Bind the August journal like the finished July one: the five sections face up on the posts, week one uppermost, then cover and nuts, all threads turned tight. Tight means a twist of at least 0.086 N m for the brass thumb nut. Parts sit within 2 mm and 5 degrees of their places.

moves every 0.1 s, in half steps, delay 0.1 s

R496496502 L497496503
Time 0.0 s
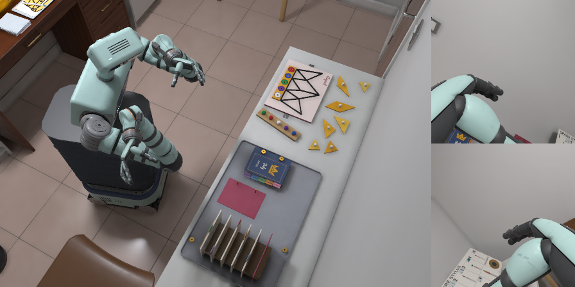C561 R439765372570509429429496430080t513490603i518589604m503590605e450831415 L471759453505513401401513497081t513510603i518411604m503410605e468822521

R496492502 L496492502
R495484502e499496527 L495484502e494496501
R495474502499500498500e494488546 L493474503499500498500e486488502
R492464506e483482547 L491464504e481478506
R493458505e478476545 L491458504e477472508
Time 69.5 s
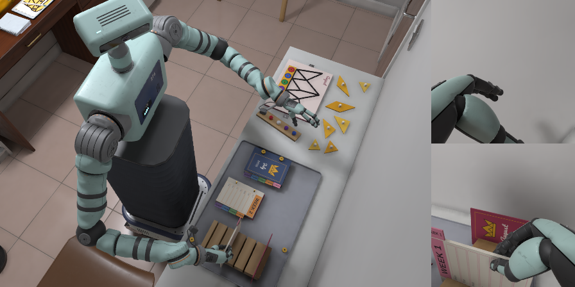C561 R504829329537576553586493449000t512534603i519545605m505545605e396796334 L580806439553575461439566545081t513510603i518411604m503410605e497792525

R513442529505504502500
R527456556511508504500
R540470576515510504500e540532526
R546476589517512504500
R545478592519514505500
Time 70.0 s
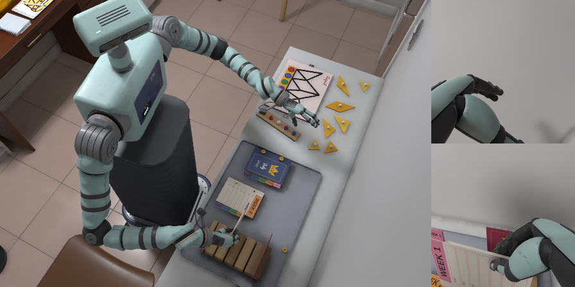C561 R511818343539573557582500443000t513534603i519545605m506545605e400797334 L580806439553575461439566545081t513510603i518411604m503410605e497792525

R542482586520516506500
R532488573522516506500
R518496556525518507500
R505504537526520508500
R494512522527520508500
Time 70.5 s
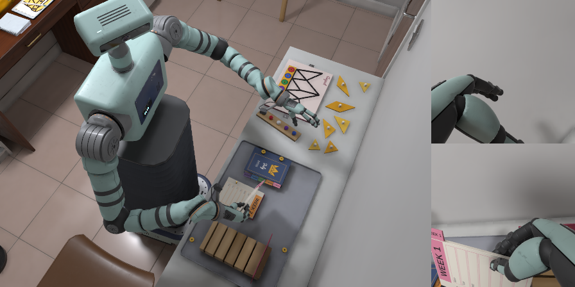C561 R520815363544563564572519433000t513534603i519545605m506545605e412806347 L580806440553575461439566545081t513510603i518411604m503410605e497792525

R487518515530522509500
R485518511530522509500
R485518511528522509500
R488516512528522509500
R488516512528524509500
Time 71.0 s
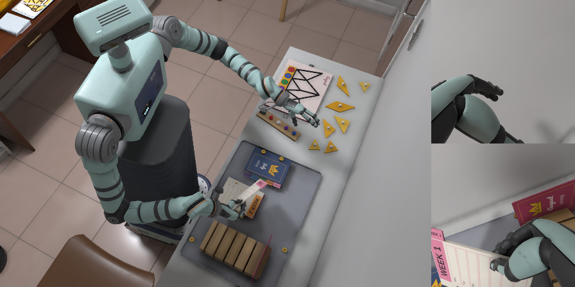C561 R517820367553549569554544428000t513534603i519545605m506545605e410811357 L580806440553575461439566545081t513510603i518411604m503410605e497792525

R486518513528524509500
R484518514530522509500
R484518514530522509500
R484520514529522511500e485502515
R484520514528522509500e484500503
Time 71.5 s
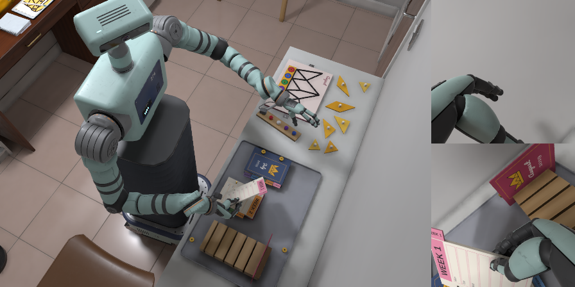C561 R514826370565535568533567434000t513534603i519545605m506545605e407814367 L580806440553575461439566545081t513510603i518411604m503410605e497792525

R484522514530522509500e480498500
R485524515530522509500e482502510
R483522516528522509500e483500512
R482524519528522509500e481500506
R482522519530522509500e482500514
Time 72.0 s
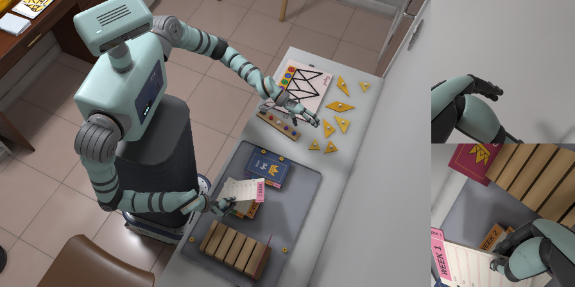C561 R510832374576523561514586450000t513534603i519545605m506545605e402814369 L580806440553575461439566545081t513510603i518411604m503410605e497792525

R481524517530522509500e483500512
R483522516530522509500e484500509
R483524516528522509500t504531481e485502522
R486524517528522509500e490502533
R489528514530522509500
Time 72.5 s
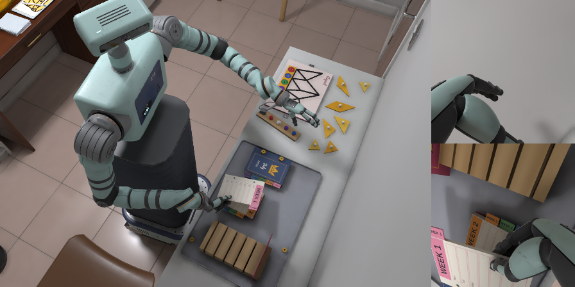C561 R507838378585515550499596473000t513534603i519545605m506545605e397814373 L580806440553575461439566545081t513510603i518411604m503410605e497792525

R492528508527520508500
R495524502520516506500
R496514502513510505500
R498504501
hold
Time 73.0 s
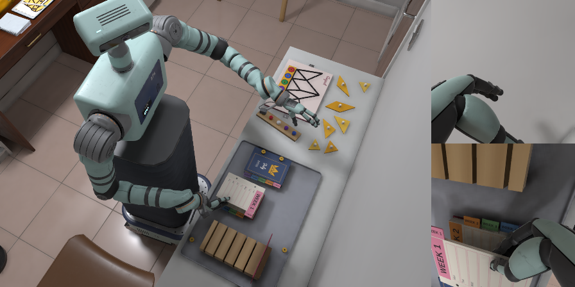C561 R505846380592512538488599496000t513534603i519545605m506545605e396814380 L580806440553575461439566545081t513510603i518411604m503410605e497792525

hold
R497498499492500501500
R499500498484500503500
R500504500484500503500
R499508503488500503500
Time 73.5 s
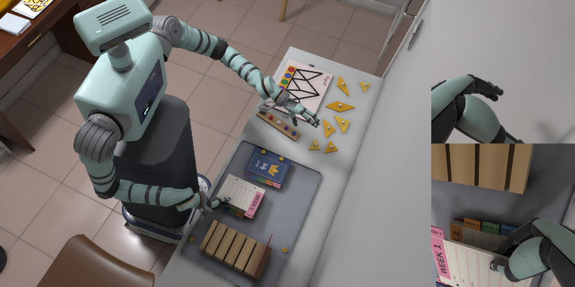C561 R506846379591516537487598488000t513534603i519545605m506545605e396814381 L580806440553575461439566545081t513510603i518411604m503410605e497792525

R498510501491500504500
R498510501493500503500
R498504501489500505500
R499498503485500506500
R501496502489500505500
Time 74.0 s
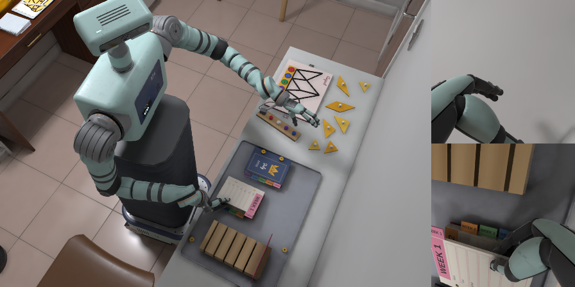C561 R506849379590524535483596478000t513534603i519545605m506545605e397815384 L580806440553575461439566545081t513510603i518411604m503410605e497792525

hold
hold
hold
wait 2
R496498500
hold
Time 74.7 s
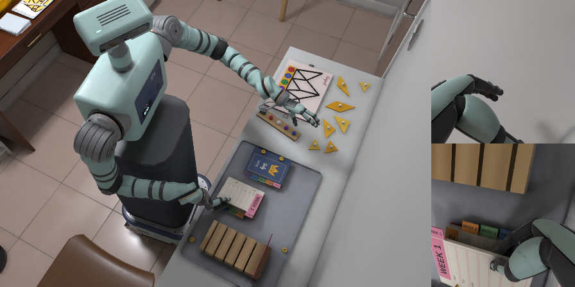C561 R506849380590527534481595475000t513534603i519545605m506545605e398815385 L580806440553575461439566545081t513510603i518411604m503410605e497792525

R497498499
hold
hold
R497496499500500504500t502524487i497486493m498486492
R497494499498500510500t501509497i499495498m499495498
R500492500494500516500t500499500i500501500m500501500
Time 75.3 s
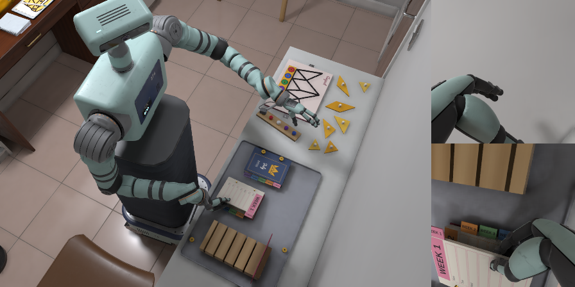C561 R506849380590528534480595475000t513534603i520545605m506545605e399815385 L580806440553575461439566545081t513510603i518411604m503410605e497792525

R499492498490500522500t500499500i500502500
R497496497489500529500t500499500i500502500m500502500
R493498494490500531500t500499500i500502500m500502500e540502506
R486498484491500524500t500495500i499506500m500506500
R482494473493498514500t500494500i500506500m500506499
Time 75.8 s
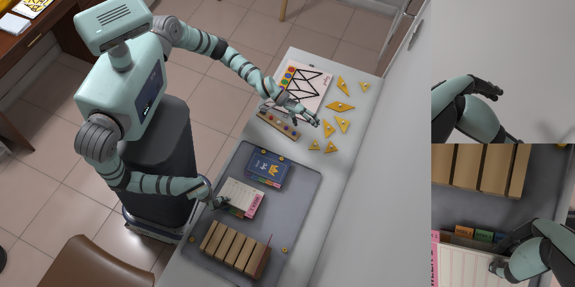C561 R505849379581550531460586467004t513531604i520548605m506548605e407815388 L580806440553575461439566545081t513510603i518411604m503410605e497792525

R488478464492492506500
R500460454486484497500t500498500i500502500m500502500
R512446449482476493500e514500448
R522436445479472492500m500500501e518496427
R524432441478470490500e522492425
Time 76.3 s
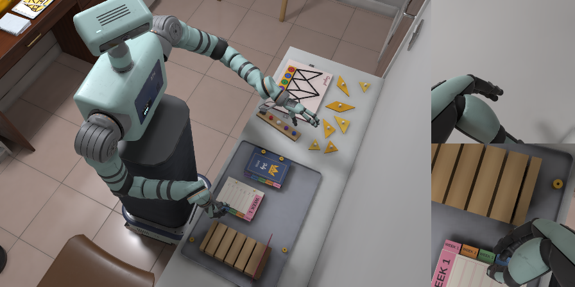C561 R504842369575557534462579453015t513526604i520553605m506554605e410816381 L580806440553575461439566545081t513510603i518411604m503410605e497792525

R524434441479470487500e520490432
R523438444479470487500e519488435
R521444447480470489500e520486445
R520454450480470489500e514484452
R520466452479470487500
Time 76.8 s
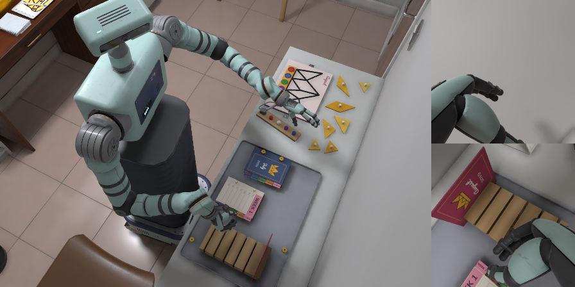C561 R510827355570557542484571432015t513526604i520553605m506554606e416813363 L580806440553575461439566545081t513510603i518411604m503410605e497792525

R519478454479470487500
R518486457477470488500
R516492458477470488500
R515496459480472489500
R517496460480472489500
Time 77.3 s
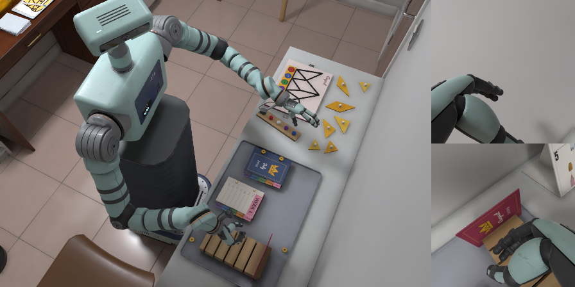C561 R517821341562560551516554417015t513526604i520553605m506554606e416807350 L580806440553575461439566545081t513510603i518411604m503410605e497792525

R517496460477470488500
R517496460477470488500
R515498460480470489500
R515496460480470489500
R517496460477470488500
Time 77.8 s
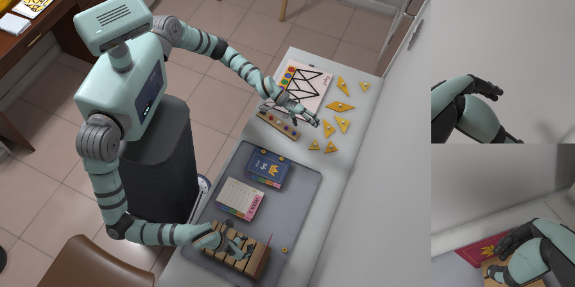C561 R522821330553564555544534417015t513526604i520553605m506554606e416801340 L580806440553575461439566545081t513510603i518411604m503410605e497792525

R517496460477470488500
R516496462477470488500
R516496462477470488500
R515496460478470490500
R509500461478470490500
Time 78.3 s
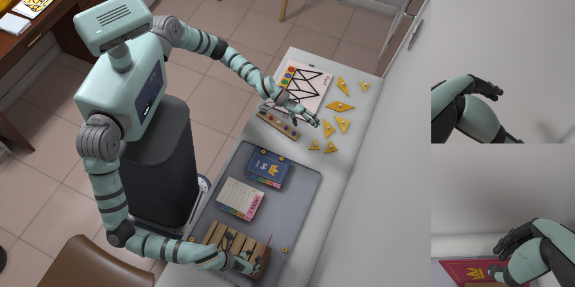C561 R527821319544570556570512429015t513526604i520553605m506554606e420795332 L580806440553575461439566545081t513510603i518411604m503410605e497792525

R502504464480472489500
R493506470483476490500
R490506478485480491500
R491504489491490495500
hold
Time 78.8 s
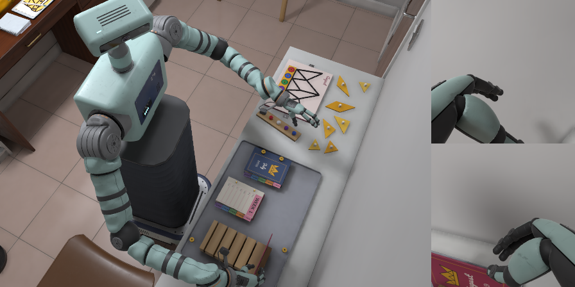C561 R527823309538576553585494448015t513526604i520553605m506554606e424791329 L580806439553575461439566545081t513510603i518411604m503410605e497792525

R499498503498500501500
hold
hold
R501502506
R503508512
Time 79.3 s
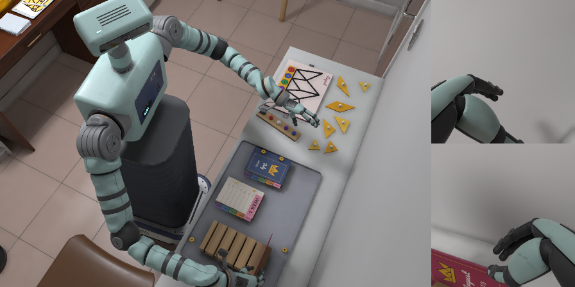C561 R527823309537576553586493449015t513526604i520553605m506554606e424791329 L580806440553575461439566545081t513510603i518411604m503410605e497792525

R506516519500498500500
R510522522
R510522522
R509520520
R505516515
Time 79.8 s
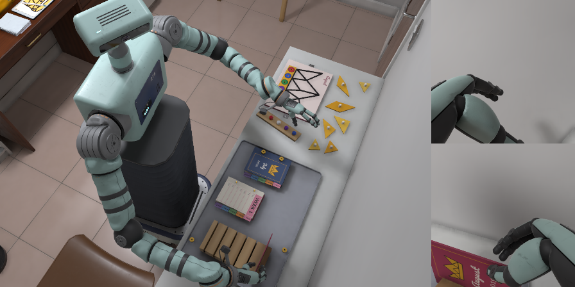C561 R529829313537576553586493450015t513526604i520553605m506554606e426793332 L580806439553575461439566545081t513510603i518411604m503410605e497792525

R503510512
hold
hold
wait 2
Rt500501501i500497500m500496500
Rt500503501i500495500m500494500
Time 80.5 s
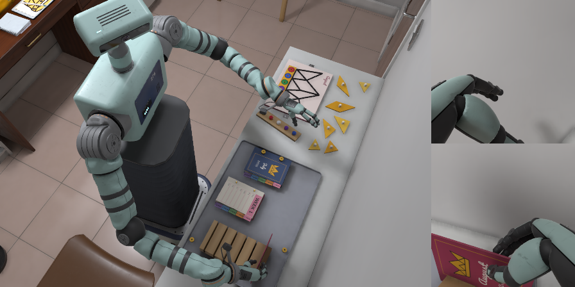C561 R530832316537576553586493450015t513526604i520553605m506554606e427794334 L580806440553575461439566545081t513510603i518411604m503410605e497792525

Rt500504500
Rt500506500i500495500m500494500
Rt500506500i500495500m500494500
Rt500505500i500495500m500494500
R498494501t500506500i500494500m500498500
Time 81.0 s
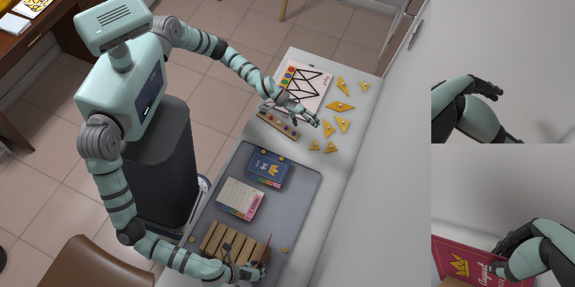C561 R530832316537576553586493450002t513531605i520547606m506546606e427794334 L580806440553575461439566545081t513510603i518411604m503410605e497792525

R499482503t501514494i499494497m499493495
R499466503t504527486i497488494m498486491
R501450508500502500500t506536476i496484490m497481487
R507440516503502501500t506534478
R520448541510506502500t506534479i496483491
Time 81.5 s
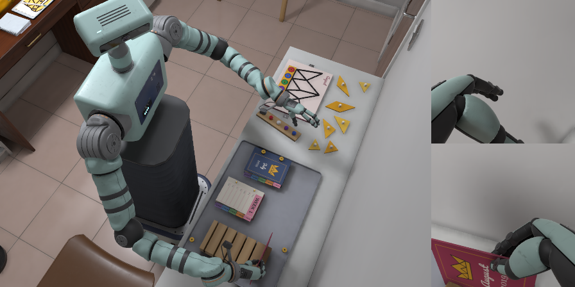C561 R531826316537577553586493449000t512535604i519544605m505544605e426793332 L580806439553575461439566545081t513510603i518411604m503410605e497792525

R533462566514510503500e522508515
R543472584515512504500t505533479e531516526
R546476591518514505500e538516531
R540482592520514506500
R533486586522514506500
